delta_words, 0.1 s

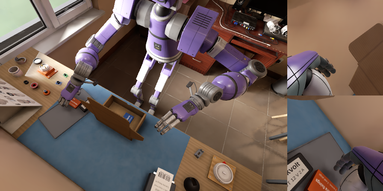R -342 737 382, -28 95 12, -52 -4 -85, 80, tips 15 -1 125, 21 93 126, 4 94 126, -13 95 122. L 139 544 189, -48 81 -34, 66 59 46, 90, tips 15 6 124, 21 -99 125, 4 -99 125, -12 -100 122. Base. Camera 786, 8 86 50, 100 -9 0

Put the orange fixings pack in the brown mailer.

R left 1 down 23 near 1 tipaway 0 close 20t500510500i500489500m500488500r500489500 L right 0 close 1t500500500i500501500m500500500r500500500 B500500500
